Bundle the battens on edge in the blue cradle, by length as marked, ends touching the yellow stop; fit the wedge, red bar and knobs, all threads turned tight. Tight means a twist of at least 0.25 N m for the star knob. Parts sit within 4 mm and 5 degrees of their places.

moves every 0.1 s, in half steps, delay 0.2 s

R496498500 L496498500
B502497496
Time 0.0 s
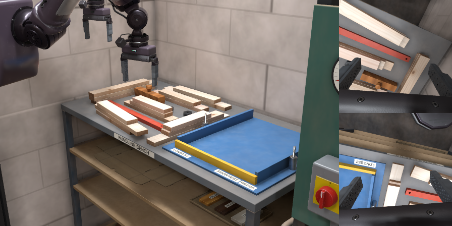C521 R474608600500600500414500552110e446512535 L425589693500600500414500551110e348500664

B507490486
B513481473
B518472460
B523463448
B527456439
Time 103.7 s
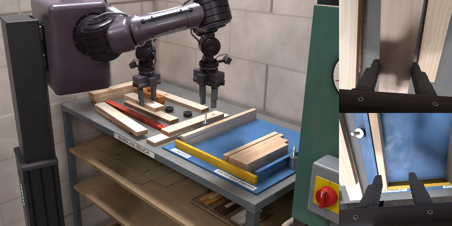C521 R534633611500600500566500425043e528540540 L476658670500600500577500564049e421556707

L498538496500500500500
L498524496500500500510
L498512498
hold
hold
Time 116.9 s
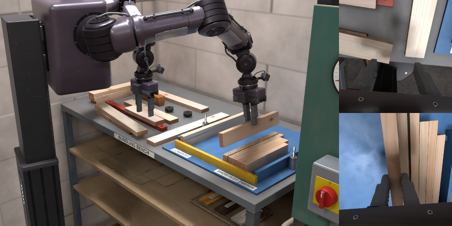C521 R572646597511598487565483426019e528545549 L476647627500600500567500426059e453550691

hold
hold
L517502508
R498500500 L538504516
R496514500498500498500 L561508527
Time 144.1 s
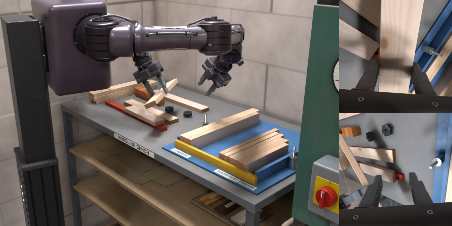C521 R530628646457576549550565443043e530560541 L494639656547586482580449469049e402559709

R476504517506500505500 L563488475486544480500e546500499
R480510514504500502500 L557488478488540483500
R485512512 L540490482489530487500
R487512511502500500500 L526492485491520491500
R489512507 L511496491496510496500
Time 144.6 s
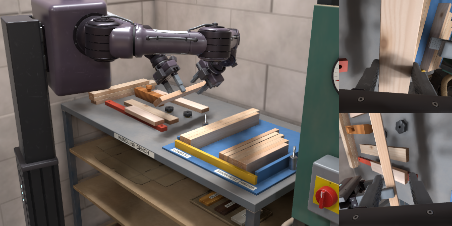C521 R524629651453571553547570447043e530564543 L512636650548573452552432448049e412560709

R489510505 L502496496
R492508503
R494504501 L498498498
R496502500
hold
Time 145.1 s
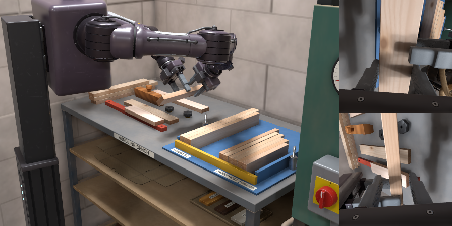C521 R522632654453571553547571447043e530566545 L515636649547571447547429447049e414560709

hold
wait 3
R500498498
hold
hold
R498498496
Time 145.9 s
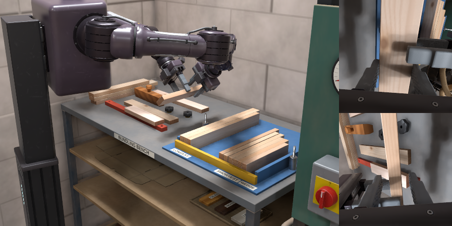C521 R522633654453571553547571447043e530566545 L515636649547571447547429447049e414560709

hold
R498498496500500500472
hold
hold
hold
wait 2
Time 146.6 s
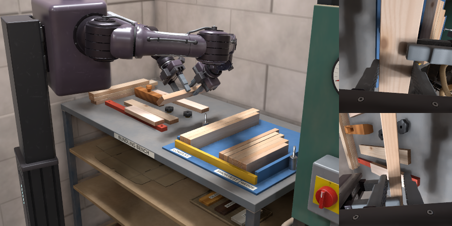C521 R522633654453571553547571447019e530566545 L515636649547571447547429447049e414560709

L498498498500500500523
R498498498500500500494
hold
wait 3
L496496500
L489484509
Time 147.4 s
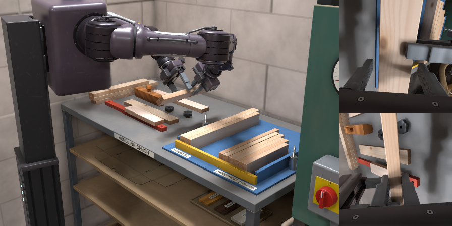C521 R522633654453571553547570447019e530566545 L515636649547571447547429447072e414560709

R501498494 L480470520500498500500
R512500479494500495500 L470466531504488502500
R529504461485500488500 L464472532509476509500
R547508441478500479500 L471490523513464513500
R561514424473500475500 L480512514514458518487
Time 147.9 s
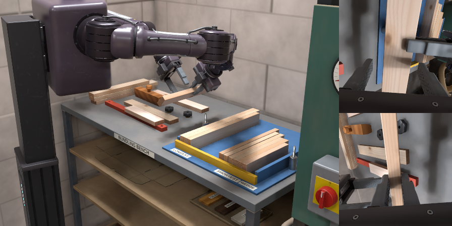C521 R524633651455574550549567444019e530563545 L510630655549573452552431449072e404558709

R570518415469500472500e499450506 L485520508514456520500
R574520414467500472500 L487520507512456519500
R572520413467500472500 L483520508510456521500
R570520413467500472500 L479520508507454523500
R570520413467500470500 L479518506506454523500
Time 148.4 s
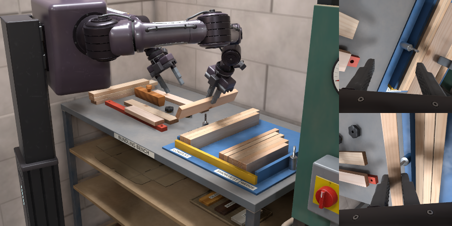C521 R543638630476593527562536430019e530551545 L504634659549585481579448469059e409556709

R570522415467500470500 L479520506504454523500e564490489
R567520419469500472500 L479520506502454522500e564490487
R561518424471500475500 L477518506500456522500e560494485
R547514441478500481500 L477518504498456522500
R529508461485500486500 L477518504495454524500
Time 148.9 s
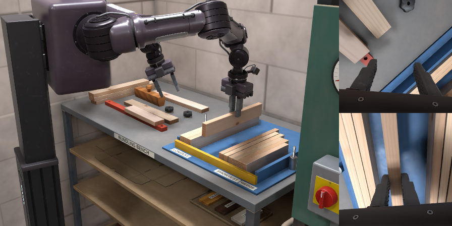C521 R563644608503600497566496425019e529547548 L499639661532595502594468507059e424554707

R514502479493500491500 L476518501493454523500e542498485
R501500492496500498500 L476516499492456521500e534486486
L478514500492456519500e528482487
L480514500490460517500e524484487
L484512498492470513500
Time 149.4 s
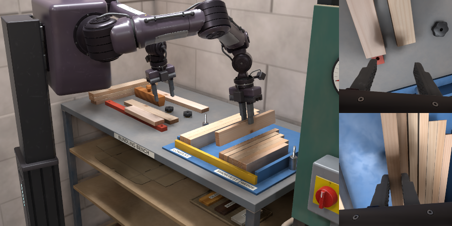C521 R569646600512598487565482426019e528547550 L493645662510599505587489548059e433552703

L488506499493480509500
L492504497496490504500
L496500500500496500500
hold
hold
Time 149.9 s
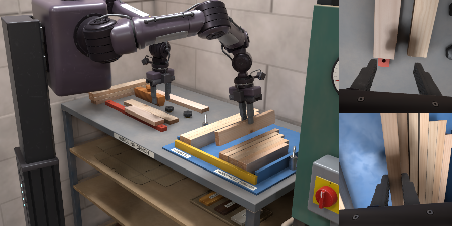C521 R569646601512598487565482426019e528547549 L490647662500600500575500566059e434552703

R496514498498500498500 L492502519
R496532500496500496500 L485506545
R494546501493500493500 L478510572
R492552501493500493500 L474512592500502500500e448500518
R494544499494500495500 L471516599e444500518
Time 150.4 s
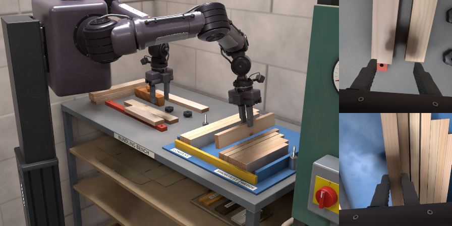C521 R569651601514598485565480426019e528551553 L488648669500600501575500566059e427552705

R496532498 L471520595e452506513
R495518489 L476542572
R494506479 L487564545
R494502477 L494574519
R494502479500500500510 L500570502
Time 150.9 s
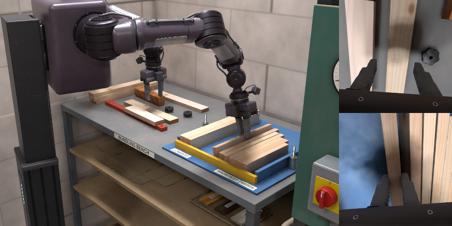C521 R567661600516597481564475427019e528555554 L481657693500600500576500565059e417555708

R492504481498500500504 L498556498
R490502485 L496536496500500500460
L497514494500500498460
L496500496500500498460
L500496498
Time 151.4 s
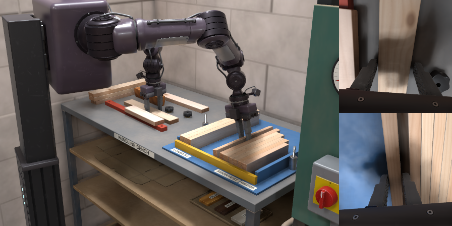C521 R567662598517597482564475427027e529555552 L481673695499600500576500565059e420561708

L502498498500500500460
L500498498500500500490
R500498498 L500496498500500500490
R500490500 L500476498500500500490e504486500
R500480502 L500450498
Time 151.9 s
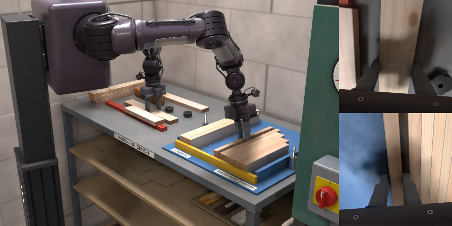C521 R566662597517597481564475427022e528555552 L481672695500600500576500565049e420561708

R498468502 L498420498
R498456502500500500520e498476504 L498400496
R496448500502500502500e498470502 L503394490502508498500
R491442505504500504500 L510402483507516495500
R482446520511500509500 L521436470509530489500
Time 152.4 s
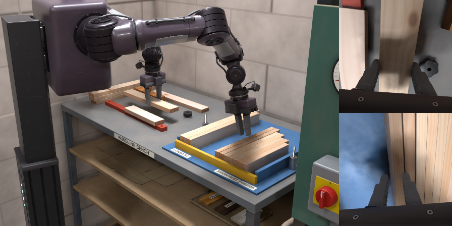C521 R567654598517597481564475427023e528549551 L481654695501600500576499565049e414552709

R470454533517500514500 L531472461512542483500
R463466542520500518500 L537488456510544479500
R458476550524500521500 L537490454508544479500
R456480553524500521500 L535492454506546479500
R456480551524500521500 L535492454505546476500
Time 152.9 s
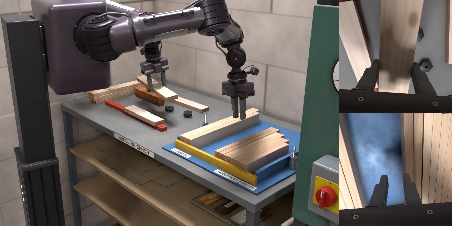C521 R560641607504600495566493425023e529545546 L489642686517598506592482535049e413550708

R454480551524500521500 L534490451503546476500e492502501
R454480551524500521500 L534488449501546476500e492502501
R456480551526500521500 L536488452499546476500e492506501
R456480551526500521500 L534490449497546475500
R456480549524500521500 L532490449493544477500
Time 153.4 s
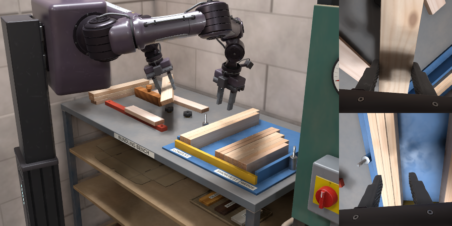C521 R547636622484597518564524427043e530548543 L499640673539592497592461491049e410551709

R456476551524500521500 L532488447491546477500
R456478551526500521500 L532488447490546479500
R458478550526502521500 L530488447490544479500
R458476550524500521500 L528488447488544481500
R458478548522500521500e499524508 L523488452486542482500e532504498
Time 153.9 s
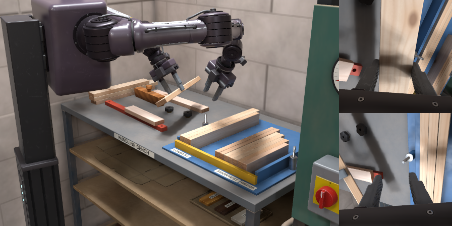C521 R535630637466585539556552436043e530556540 L509638659550581470569441458049e410554709

R459492546518500516500e498526514 L518490464487532487500
R463504540515500512500e500528518 L511492475493520491500
R470514531 L504496486496510496500
R475520521504500502500
R482518514
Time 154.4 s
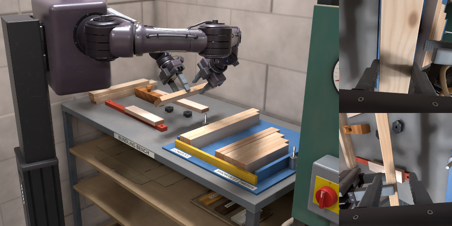C521 R525629650453571552547570446043e530562543 L515636649547571447547429447049e415555708

R489514509
R494506503
hold
hold
R498498496500500500472 L498498496
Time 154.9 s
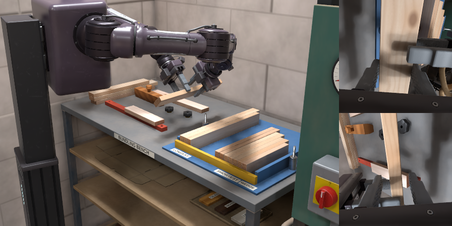C521 R522633654453571553546571447043e530565546 L515636649547570447546429447049e415555708

hold
hold
hold
hold
hold
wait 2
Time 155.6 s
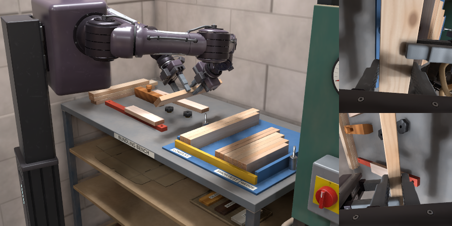C521 R522633654453571553547571447019e530565546 L515636649547570447546429447049e415555708

R498498498502500500494 L498500498500500500523
hold
hold
hold
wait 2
L498496500
